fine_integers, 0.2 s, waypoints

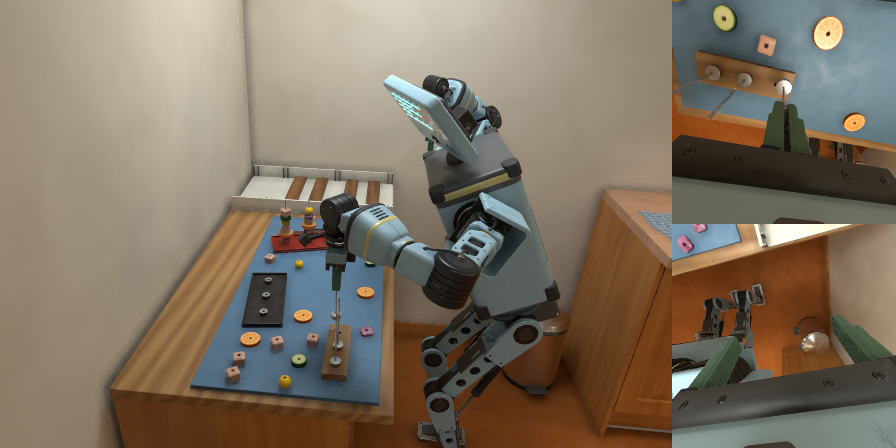R 157 -396 1195, 0 0 -100, 1 -100 0, 110. L 425 384 1052, 1 0 -100, -1 -100 0, 3. Base. Camera 339 1461 1761, 8 -89 -45, -99 -10 2
15694,-39564,119515,31402,92,36,11000,42538,38377,105163,31396,-159,136,320,0,0,0

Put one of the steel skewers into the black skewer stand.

15741,-39583,119506,31426,-47,21,11000,45611,35134,105528,31345,2007,120,4,-31,-10,-1
